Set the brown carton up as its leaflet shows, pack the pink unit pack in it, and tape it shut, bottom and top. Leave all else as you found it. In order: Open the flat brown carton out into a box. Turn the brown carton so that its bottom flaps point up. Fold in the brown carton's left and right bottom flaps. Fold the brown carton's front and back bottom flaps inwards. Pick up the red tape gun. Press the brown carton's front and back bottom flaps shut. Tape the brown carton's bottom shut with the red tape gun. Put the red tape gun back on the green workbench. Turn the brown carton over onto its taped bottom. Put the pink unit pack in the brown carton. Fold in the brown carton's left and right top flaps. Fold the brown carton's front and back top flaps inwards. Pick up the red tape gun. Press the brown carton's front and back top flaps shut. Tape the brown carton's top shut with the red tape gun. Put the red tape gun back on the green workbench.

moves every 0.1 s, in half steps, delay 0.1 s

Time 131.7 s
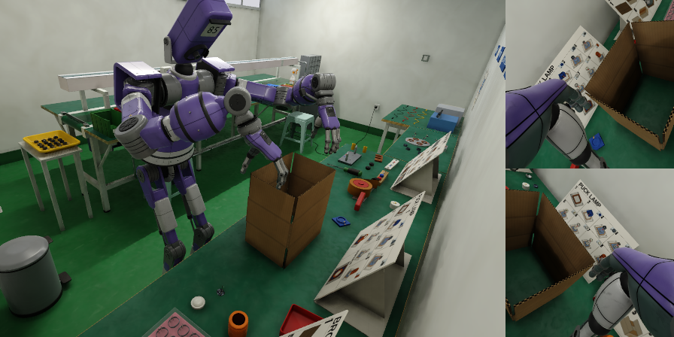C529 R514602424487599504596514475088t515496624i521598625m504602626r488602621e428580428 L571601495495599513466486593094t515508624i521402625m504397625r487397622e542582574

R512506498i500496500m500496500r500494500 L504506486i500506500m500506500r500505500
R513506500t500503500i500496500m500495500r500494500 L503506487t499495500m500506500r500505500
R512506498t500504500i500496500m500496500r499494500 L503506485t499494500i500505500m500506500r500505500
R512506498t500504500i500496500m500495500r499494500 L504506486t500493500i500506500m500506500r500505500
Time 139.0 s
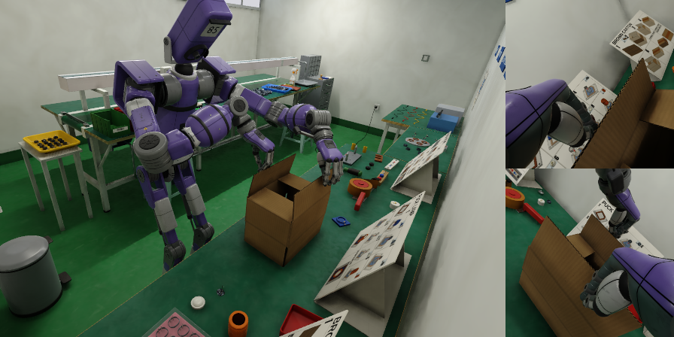C529 R517618468500600499595500468000t514546622i521551626m504548624r488548621e436595434 L567616449507597475476526594000t513452622i521449626m503451625r488449622e534594550

R546528459 L457532536514500504500t505482491i499515493m501506496
R543534464502500499500 L462540532515500506500t505483492m501506497
R538542468 L466550528515500506500t505481491i500516493
R534548472 L471556524514502504500t507478489i502520491m502509496
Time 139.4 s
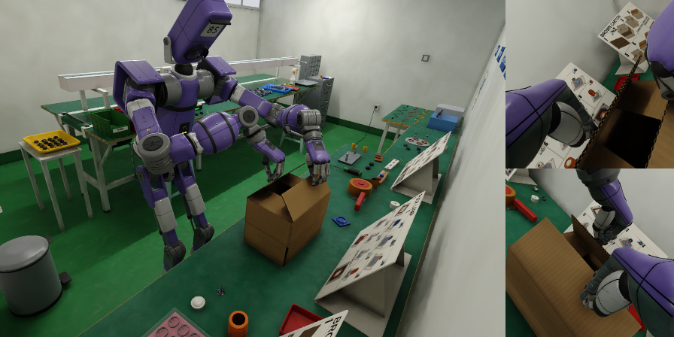C529 R526623461500600500595500468000t514545623i521551626m504547624r488548620e437596436 L559622456505599484475517595000t511452622i517447626m503449625r488449622e535598556

R529554476 L474566522514502504500
R522552479e501514507 L479562518514500504500t507479489
R513536487e500506503 L486542512i499519491
Lt505479489
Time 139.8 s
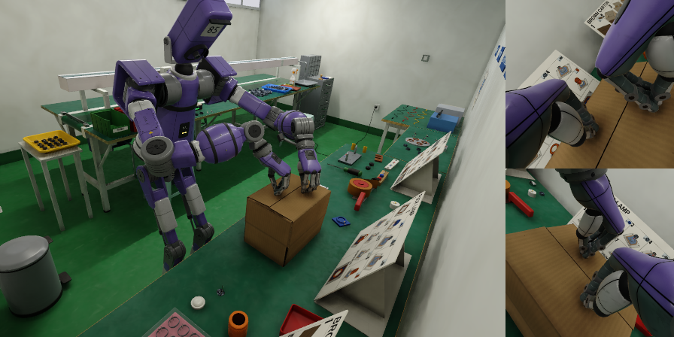C529 R531633457500600501595500468000t513545623i521549625m504548624r488551622e438599438 L554632460503600492475509597000t513452622i521448626m504450625r488449622e534602559

Lt505478488
R502510496 Lt505477487i496517491m501509495
Lt505477487i496517492
R499502498i498484492 L503504497501500502500t505477487
R487470506 L515468487494500499500
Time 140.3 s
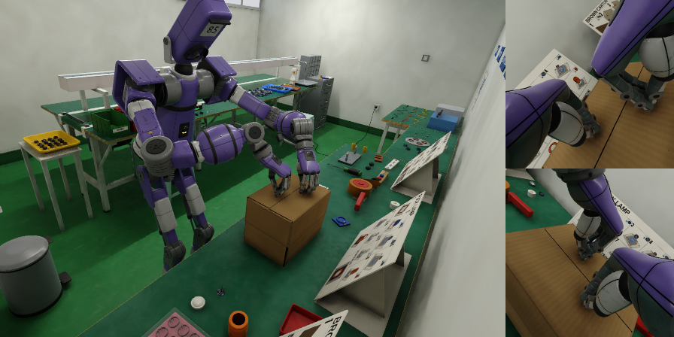C529 R531633457501600501595499468000t513545623i521548625m504548624r488551622e438599438 L554633460503600492476508597000t514451622i522450625m504450625r488449622e534602559

R477436516 L530430477487500497500
R471420524 L533408480486500496500
R469422526 L528410493489498496500t505478488i497517492m501508496r500499500
R471434524 L523420518493498498500t503494496i499504497m500497499r499490501
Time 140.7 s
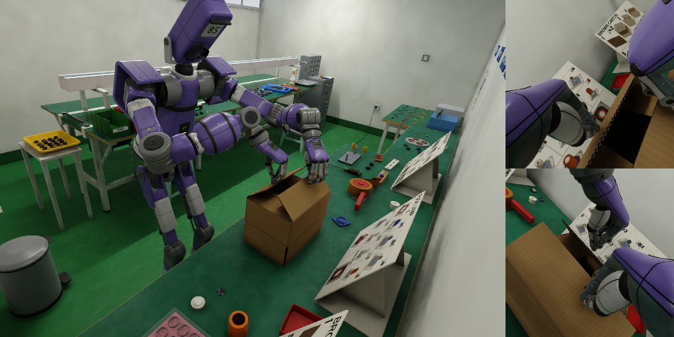C529 R526620460501600500595499468000t514546622i521550625m504548624r488551622e438595436 L559618457504599484476516596000t513451622i522450625m504450625r488449622e535598557

R474444522t505524488i498484492m501494497r500501500 L519432544494498499500t502521503i501480502m499475503r499476501e519472539
R478458521503500500500t503506497i499500499m500509501r499511502 L515452571497496500500t502536504i499469501m500467501r500474500
R481468518504500499500t501472505i502529503m499528504r499532503 L511466588501492502500i500469501m500474500r501477499
R484478516507500496500t500454503i503546500m499546501r499543500 L507480590504484505500t500523500i498482498m500487498
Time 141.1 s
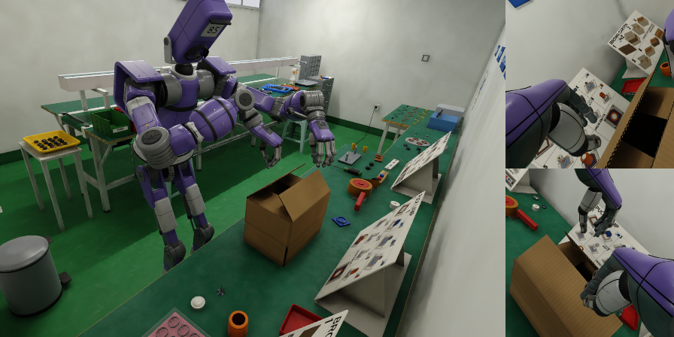C529 R521609465501600501595499468000t514546622i521554626m505554625r487558623e438590434 L563605467506598481473520594036t515476625i522426627m504423627r487424623e539592564

R487484516513502494500t501453501i500540499m500536500r501532498 L511488588507474505500m500495499r500493499
R492490515516502494500t500471498i498522497 L512494583507468505500i499498499
R493492516518502493500m500509498r501508498 L512498583508466506500
R493494516518502490500t500496499m500505499r500504499e482510494 L512500583508464506500t500501500
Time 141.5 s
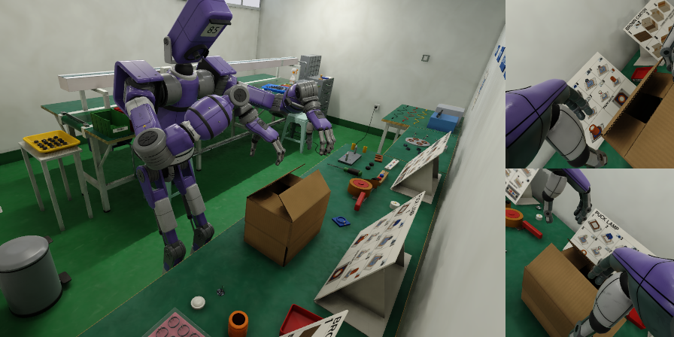C529 R519606468505599510594499467085t515496625i521598626m504595626r488596622e436591434 L565603486506599486455515588061t515491624i521415625m504415625r487414622e540592579

R490494516518502490500 L513500581508464506500
R492494515519502492500 L513500581508464506500
R493492516518502490500 L513498581508464506500
R492494515516504492500 L514500582508464506500e493480550
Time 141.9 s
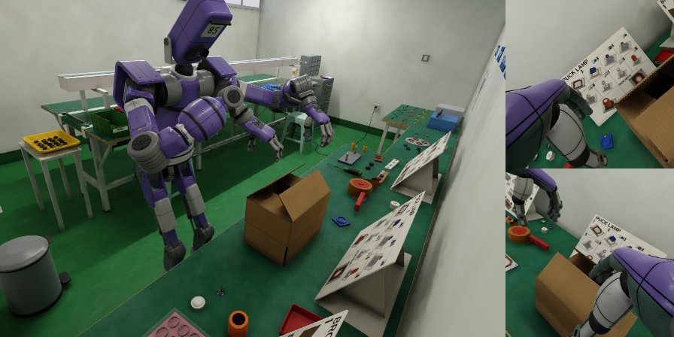C529 R517604472512596523594497465089t515494624i521599626m504599625r487599622e433594433 L567602504504600492433509574062t515492624i521415625m504414625r487414621e539590591

R492494515516504492500 L514500582509464505500e491478552
R493494516519502492500 L514500582509464505500
R493496516518502493500 L510502575508468506500
R496498508509502495500 L506500545504480505500
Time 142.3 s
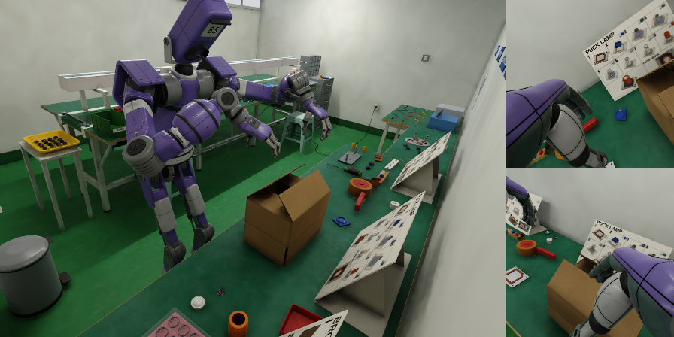C529 R516603476519592535593496463089t515494624i521599626m504599625r487599622e429597433 L570603521502600499416502554062t515492624i521415625m504414625r487414621e537586602

R498498501503500497500
hold
hold
L500500500
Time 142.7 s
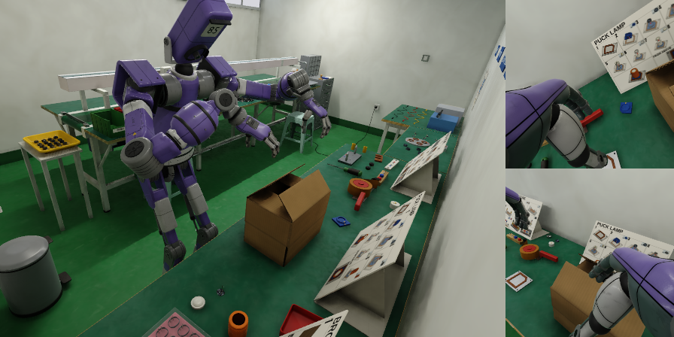C529 R515602477520590538592495462089t515494624i521599626m504599625r487599622e427599433 L570602525500600500413500549062t515492624i521415625m504414625r487414621e536585605

hold
B504500495
B515500481
B530501463
B544501448
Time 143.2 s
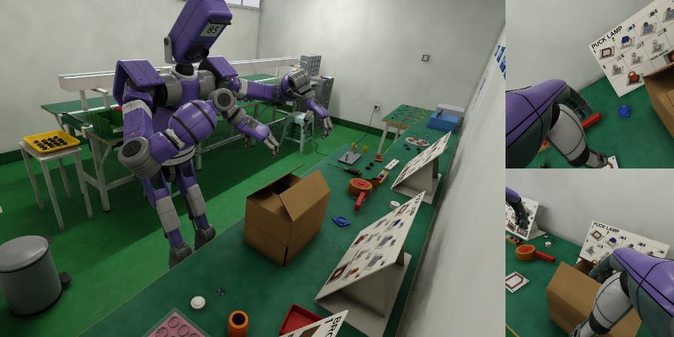C529 R515602472522590537591495459089t515494624i521599626m504599625r487599622e427599431 L571602519501600499414501552062t515492624i521415625m504414625r487414621e539585602

B552500438
B556500433
B553500436
B545500445
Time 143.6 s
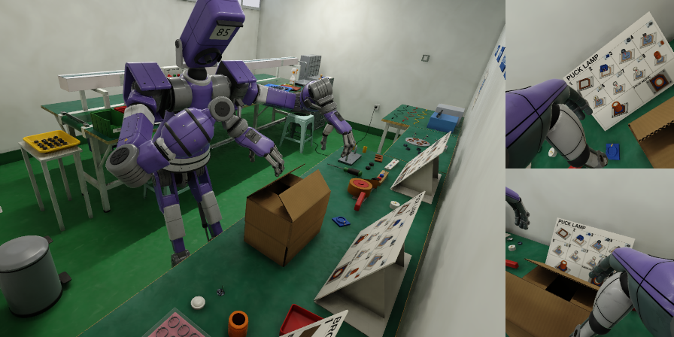C529 R518602442528590532582495443089t515494624i521599626m504599625r487599622e423599420 L582603477500600500425500566062t515492624i521415625m504414625r487414621e562585568

B533500459
L497498505 B517500478
hold
hold
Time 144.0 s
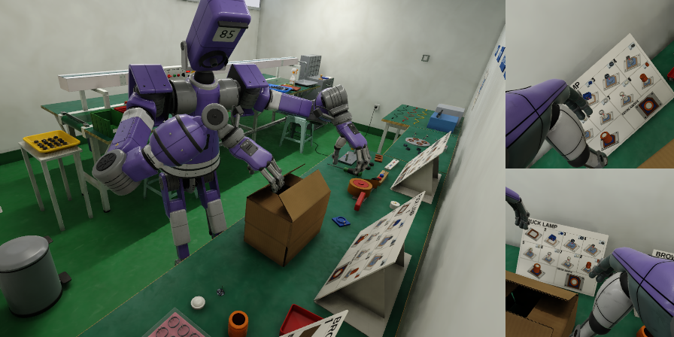C529 R516603425531590530576496435089t515494624i521599626m504599625r487599622e418599411 L583603453500600500433500574062t515492624i521415625m504414625r487414621e575585541

hold
hold
hold
hold
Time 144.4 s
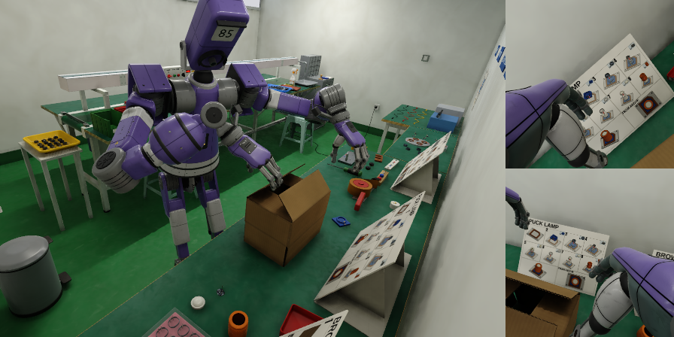C529 R516602426531590530576495435089t515494624i521599626m504599625r487599622e418599412 L583603455500600500432500574062t515492624i521415625m504414625r487414621e575585542

hold
L529516537500494500500
L560534570500488500500
L576542590500486500500
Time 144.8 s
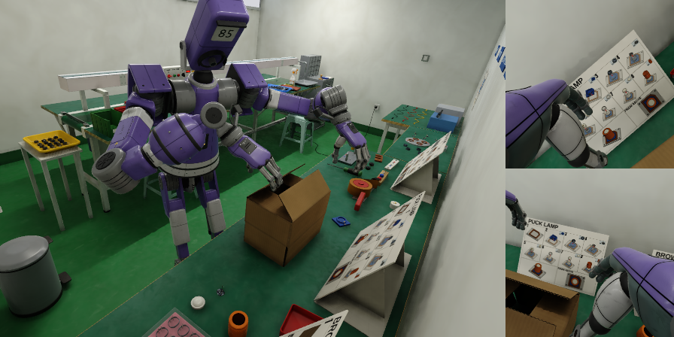C529 R515602426531590530576495435089t515494624i521599626m504599625r487599622e418599412 L587605459500600500430500572062t515492624i521415625m504414625r487414621e575585545

L571538590500486500500
L572538588500486500500
L572540585500486500500
L572540588500486500500
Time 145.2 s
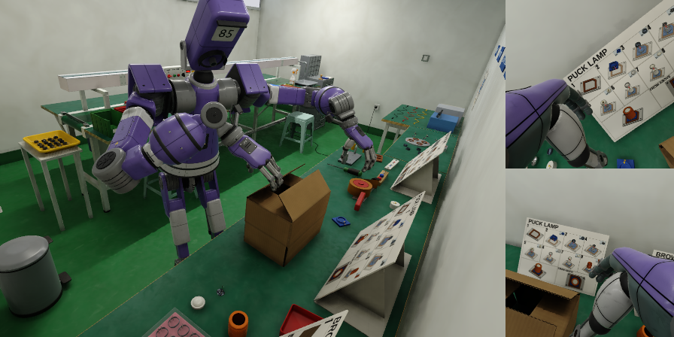C529 R516602426531590530576495435089t515494624i521599626m504599625r487599622e418599412 L602613478500600500423500564062t515492624i521415625m504414625r487414621e571576566

L571540587500486500500
L574542589500486500500
L569544581500486500500
L567550575501488498500
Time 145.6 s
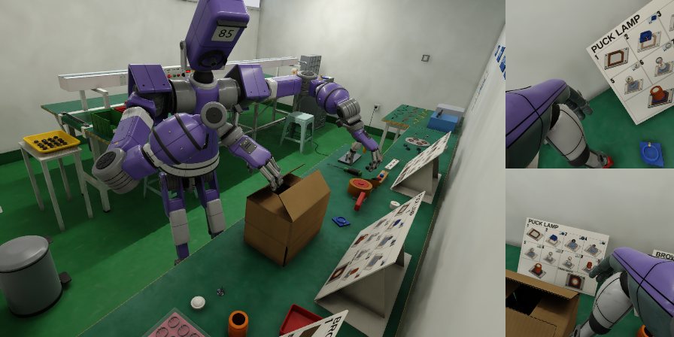C529 R516602426531590530576495435089t515494624i521599626m504599625r487599622e418599412 L617622497500600500417500556062t515492624i521415625m504414625r487414621e565563577

L561560564501492498500
L556570554500496500500
L550578545
L547582539500498500500
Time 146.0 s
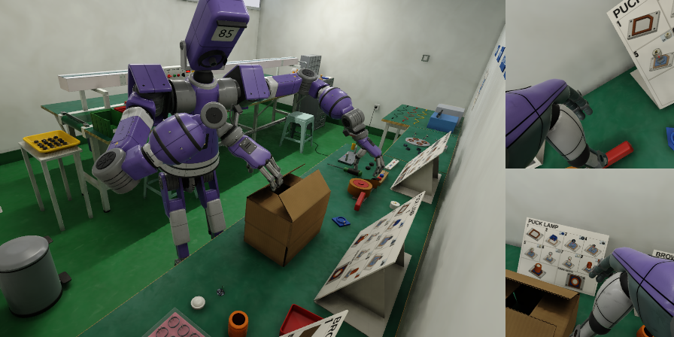C529 R516602426531590530576495435089t515494624i521599626m504599625r487599622e418599412 L629635510499600500415500552062t515492624i521415625m504414625r487414621e564561578

L543580534
L527550521
hold
L500500500
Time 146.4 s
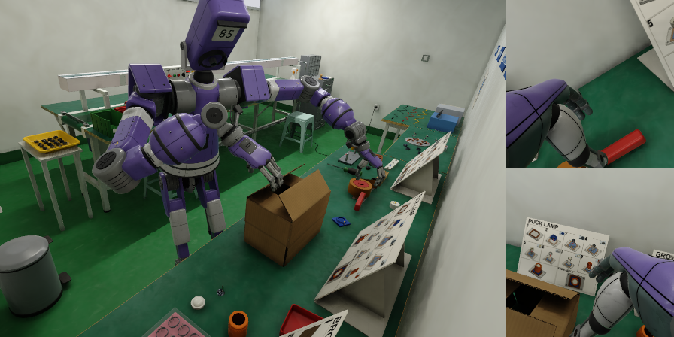C529 R516602426531590529576495435089t515494624i521599626m504599625r487599622e418599412 L637649516499600500414500551062t515492624i521415625m504414625r487414621e566569575

hold
hold
hold
L501540498
L504578498
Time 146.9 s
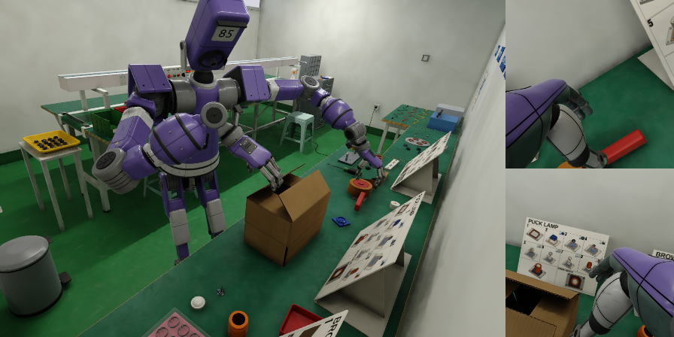C529 R516602426531590530576495435089t515494624i521599626m504599625r487599622e418599412 L636649516500600500414500551062t515492624i521415625m504414625r487414621e566569575

L502592497
L504576498
L500564500
L499552502
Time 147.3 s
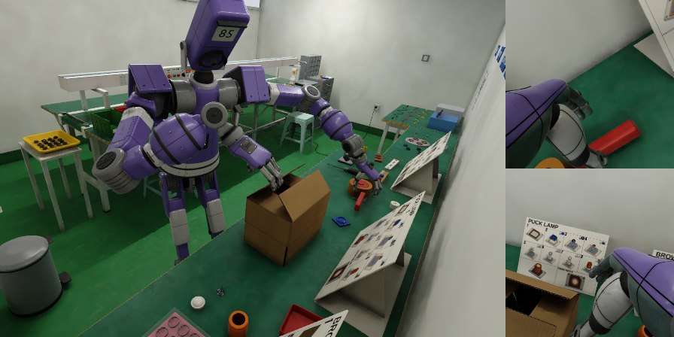C529 R516602426531590530576495435089t515494624i521599626m504599625r487599622e418599412 L637665515499600500414500551062t515492624i521415625m504414625r487414621e568579571

L500544500
L502540501
L502526501
hold
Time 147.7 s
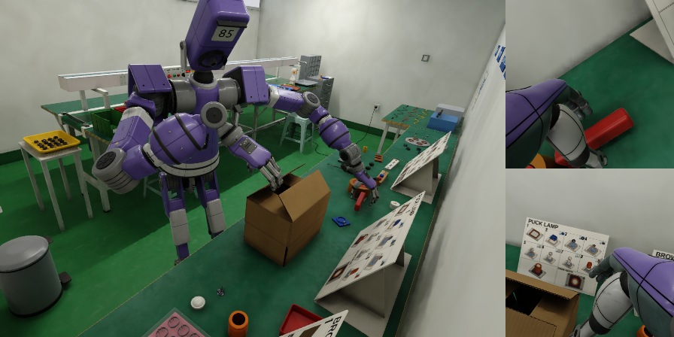C529 R516602426531590529576495435089t515494624i521599626m504599625r487599622e418599412 L637675515499600500414500551062t515492624i521415625m504414625r487414621e568586568

hold
hold
Lt500495500i500505500m500505500r500505500
hold
Lt500495500i500505500m500505500r500505500
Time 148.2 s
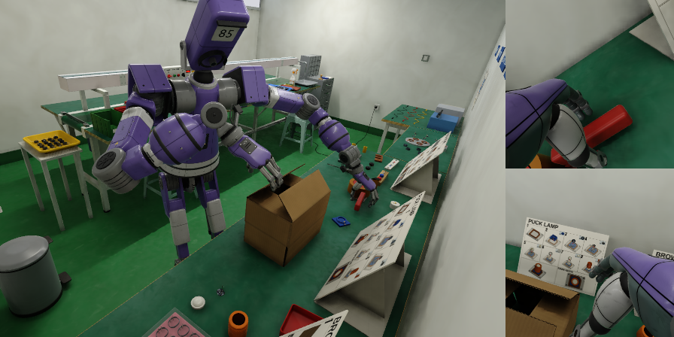C529 R516602426531590530576495435089t515494624i521599626m504599625r487599622e418599412 L637676515500600500414500551060t515491624i521416625m504415625r487415621e568587567

Lt500496500i500505500m500505500r500505500
Lt500496500i500505500m500505500r500505500
Lt500496500i500505500m500505500r500505500
Lt500496500i500505500m500505500r500505500
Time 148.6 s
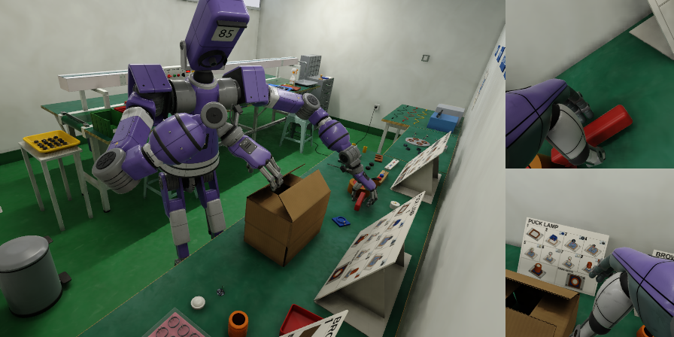C529 R516602426531590530576495435089t515494624i521599626m504599625r487599622e418599412 L637676515500600500414500551047t515485624i521423625m504423625r487422621e568587567

Lt500496500i500505500m500505500r500505500
Lt500496500i500505500m500505500r500505500
Lt500496500i500505500m500505500r500505500
Lt500496500i500505500m500505500r500505500
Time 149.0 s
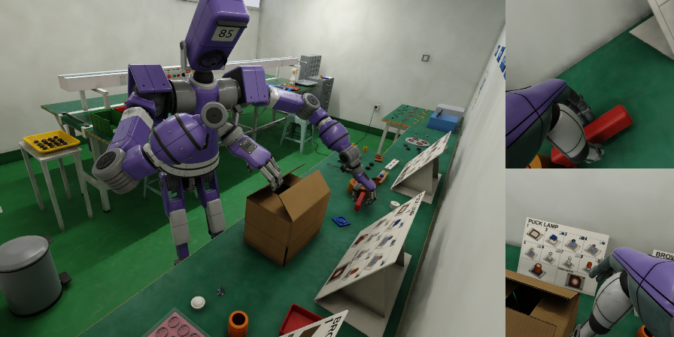C529 R516602426531590530576495435089t515494624i521599626m504599625r487599622e418599412 L637676515500600500414500551036t515480624i521429625m504429625r487428621e568587567

Lt500496500i500505500m500505500r500505500
Lt500495500i500505500m500505500r500505500
Lt500495500i500505500m500505500r500505500
Lt499500500i500505500m500506500r500505500
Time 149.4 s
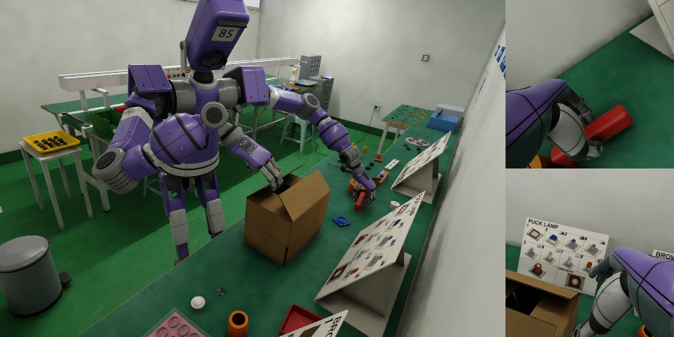C529 R516602426531590530576495435089t515494624i521599626m504599625r487599622e418599412 L637676515500600500414500551025t515476625i521436625m504435626r487435622e568587567

Li500505500m500506500r500505500
Li500505500m500506500r500505500
Li500505500m500501500r500505500
Lt500496499i500501499m500501499r500506500
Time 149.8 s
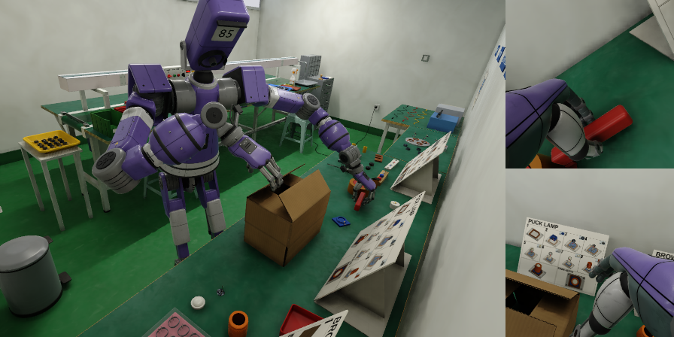C529 R516602426531590530576495435089t515494624i521599626m504599625r487599622e418599412 L637676515500600500414500551020t515477625i521441626m504442626r487441622e568587567

Lt501483496i500506497m500504497r500502499
Lt503471491i499512494m500508496r501504498
Lt504465487i499517493m501510496r501506498
Lr501505498
L503484502504500498500i500517493r501506498
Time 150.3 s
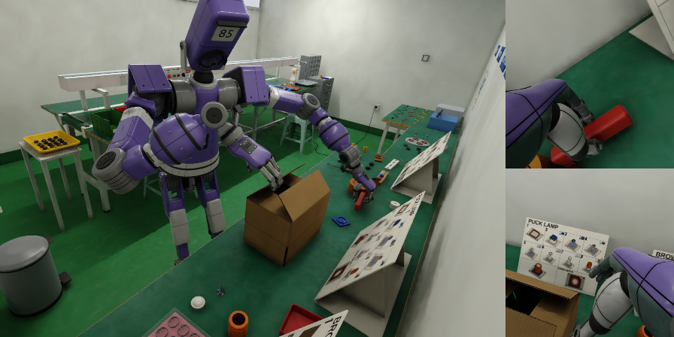C529 R516602426531590530576495435089t515494624i521599626m504599625r487599622e418599412 L637676515500600500414500552016t515474624i520443625m504443625r487443622e568587567

L505454508509500494500t503467487m500510495
L509430513514498490500
L511422516516498489500
L512424519517500492500
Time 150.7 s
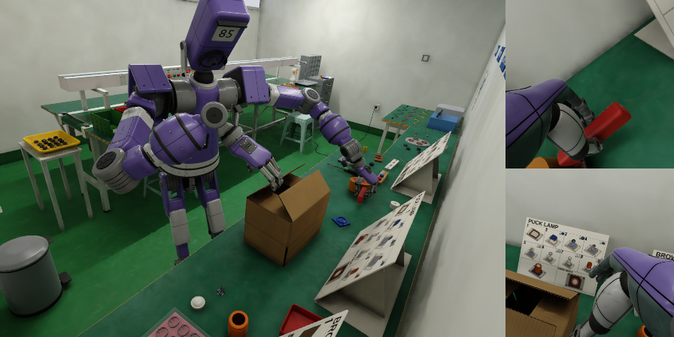C529 R516602426531590529576495435089t515494624i521599626m504599625r487599622e418599411 L638666517505600507414501551016t516474624i522443625m504443625r488444622e568581570

L514424523517500492500
L515432526517500492500
L517432529518500490500
L519434533518500490500
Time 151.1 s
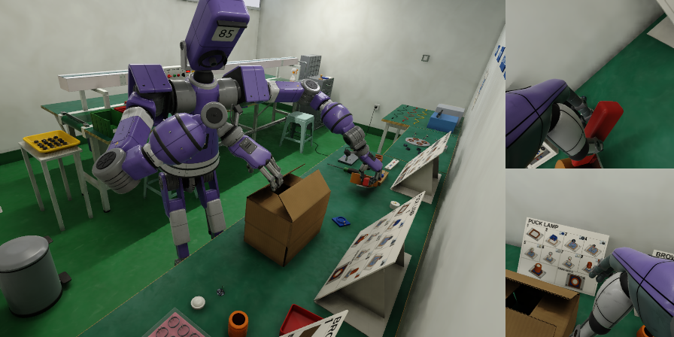C529 R516602426531590530576495435089t515494624i521599626m504599625r487599622e418599412 L642651523512598518414501551016t517474625i522443625m504444625r488445622e567572574

L522438537517500492500
L525442539517500492500
L527444543518500490500e493486512
L526452545515500491500
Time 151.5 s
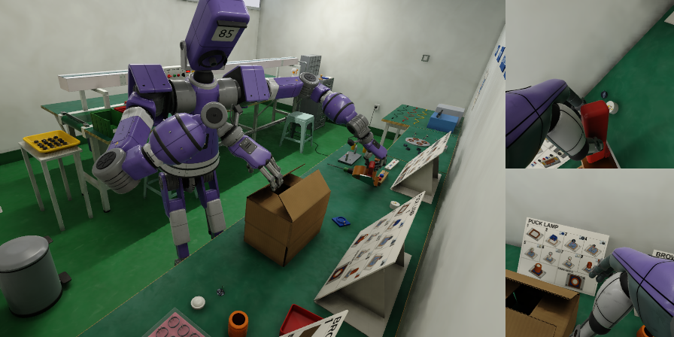C529 R516602426531590530576495435089t515494624i521599626m504599625r487599622e418599412 L647638531518594530414500551016t517474624i522443625m504443625r488448620e566565576

L531452552513500491500
L529452551509500496500
L526452545507500500500
L523444535
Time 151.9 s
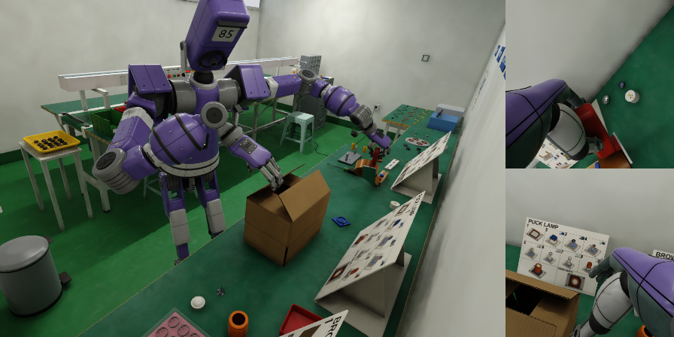C529 R516602426531590529576495435089t515494624i521599626m504599625r487599622e419599411 L653628542522590537414500551016t517474624i522443625m504443625r488448620e564562579

L515436526503500499500t500468488m501509496r500501500
L507428516501502498500
L497432505500508500500
L487444501500516504500i497518492m500511494
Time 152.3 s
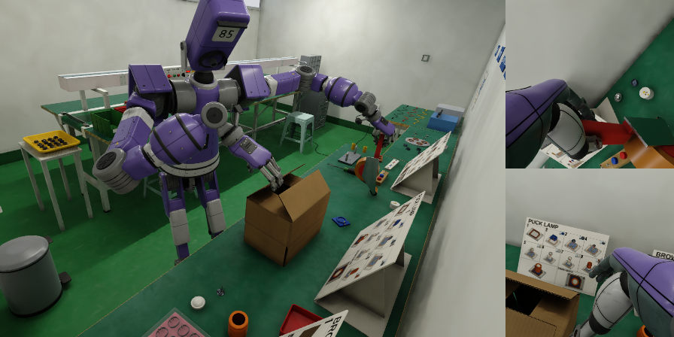C529 R516602426531590530576495435089t515494624i521599626m504599625r487599622e419599411 L656615547523590537415500553014t516472624i522443625m504443626r488449620e562558580

L479454499499524506500
L473460495497530505500
L468468491496534507500m501509496r500501500
L465470492496536510500
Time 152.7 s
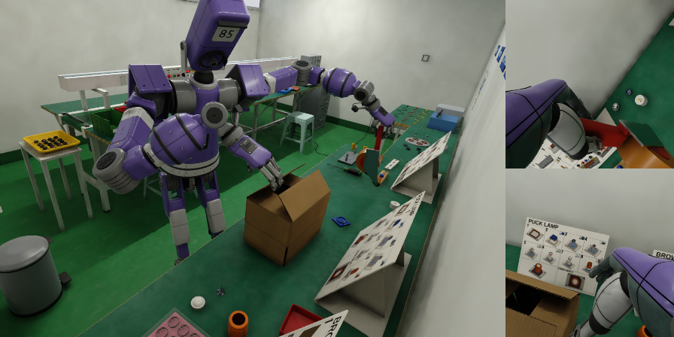C529 R516602426531590530576495435089t515494624i521599626m504599625r487599622e419599411 L651607546526591531426499567015t516472624i517441625m503444625r488449620e558553584

L465472492496536510500
L465472492496536510500
L466472490495536508500t499469488i502521492r500501500
L465470492495536508500
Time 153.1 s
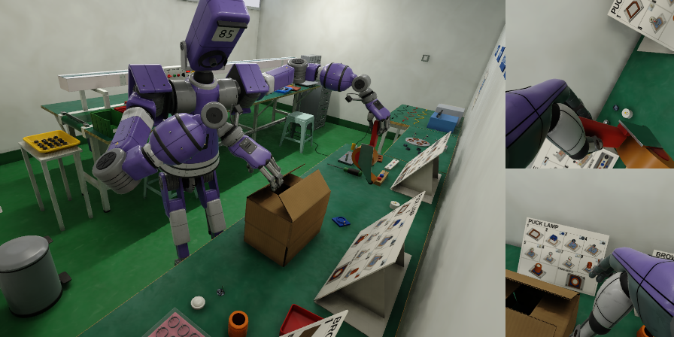C529 R516602426531590530576495435089t515494624i521599626m504599625r487599622e419599411 L644601544528594521446497584015t516472624i517441625m504443625r488450620e554552588

L465470492496538510500
L467472493497538508500
L468472491496536507500t498469488i504522491r500501500
L466470490495536508500
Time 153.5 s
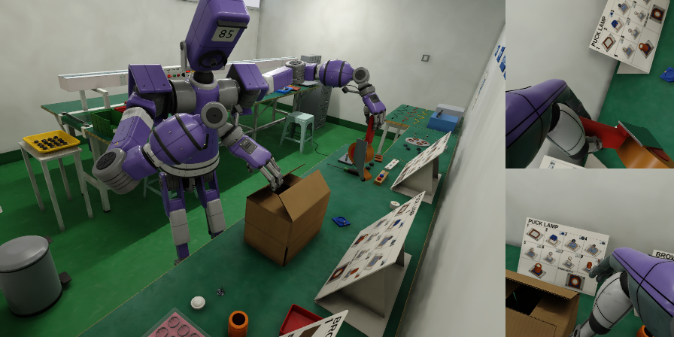C529 R516602426531590530576495435089t515494624i521599626m504599625r487599622e418599411 L637596542527596511471498596015t516472624i516441626m504443625r488451620e553554590

L466470490496536510500
L468474491496536510500
L468474491496538510500t498469488r500499500
L468472492497538508500
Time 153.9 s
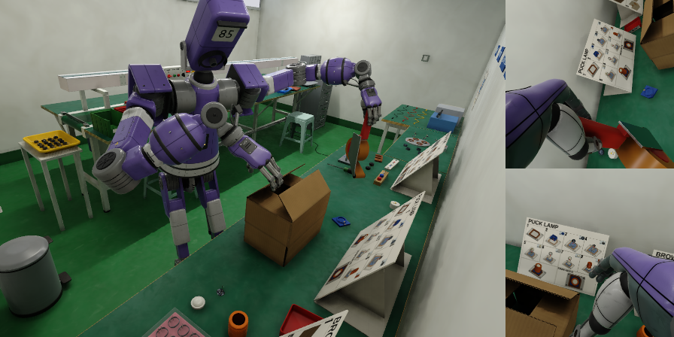C529 R516602426531590530576495435089t515494624i521599626m504599625r487599622e418599411 L630590539523597500498501600015t515473624i516441626m504443625r488452620e554556589

L468472491497536508500
L468472492496536510500t499469488r500501500
L468474491496536510500
L467472489497536508500
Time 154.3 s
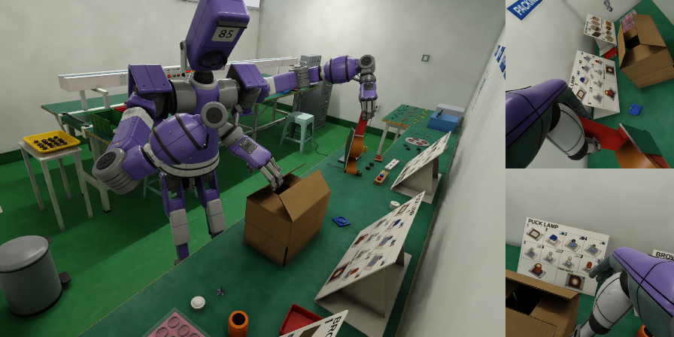C529 R516602426531590529576495435089t515494624i521599626m504599625r487599622e419599411 L623584537517598491525504597016t513473624i516442626m504442625r488451620e558558586

L467472489497536508500
L469474490497536508500i504521490r500499500
L470474491497534508500
Re502500501 L473478495497530508500e519510469
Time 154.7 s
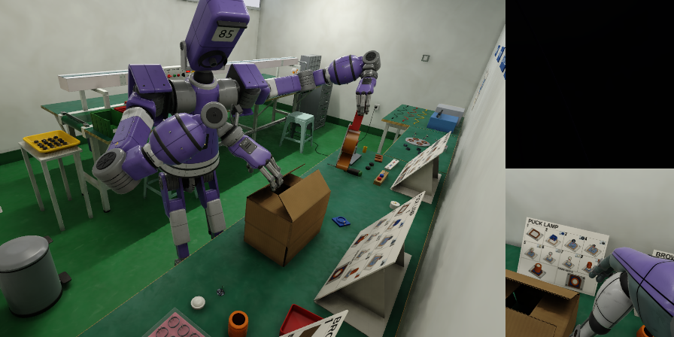C529 R516602426531590529576495435089t515494624i521599626m504599625r487599622e419599411 L616579535509598485549509587016t511473624i516442625m504442626r488451620e563562579

L478486501499520506500r500501500e508492486
Re500498500 L482490498501516506500e499476497
L485486493501516503500
L486486492499514502500t504468488i503520491r500499500
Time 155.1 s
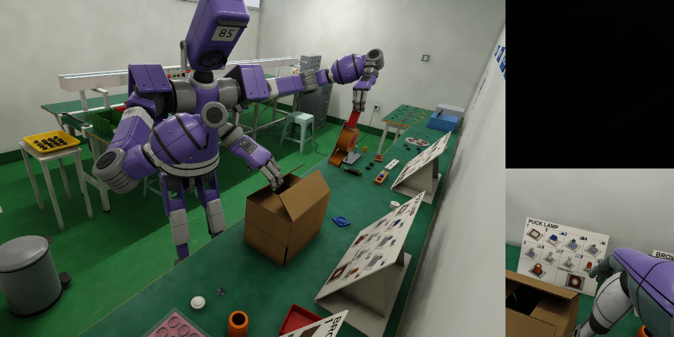C529 R516602426531590529576495435089t515494624i521599626m504599625r487599622e418599412 L612576534502599483561512579016t510473624i516443625m504442626r488452620e566561576

L487484494499512502500
L492490497499510502500t505468488i500517493
Lt507468488i494510496m500512495r500501500
Lt511468488m500514494
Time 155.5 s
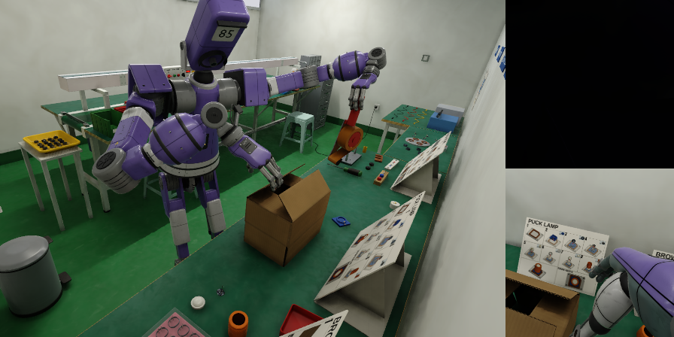C529 R516602426531590529576495435089t515494624i521599626m504599625r487599622e418599411 L610574533500598482567513573015t507473624i524445625m504440626r488451620e565556575

L498498499t511468488i498514493
Li499518492m502512494r500499500
hold
E510498
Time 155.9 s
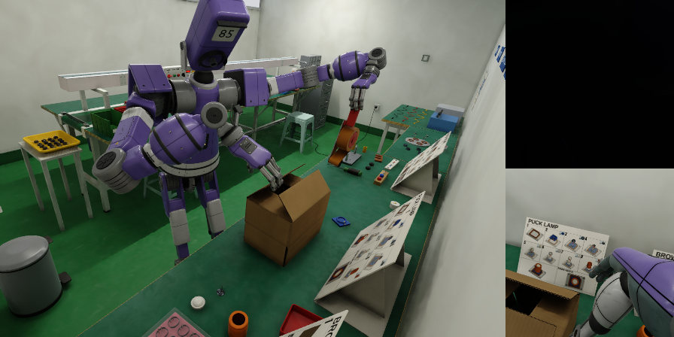C529 R516602426531590530576495435089t515494624i521599626m504599625r487599622e418599411 L610574533500598482567513573016t512473624i523442625m504442626r488451620e565556575

Lt507468488i496517492r500501500 E535492
E568485
E599479
Lt507468488i500519492m500511495r500499500 E617475
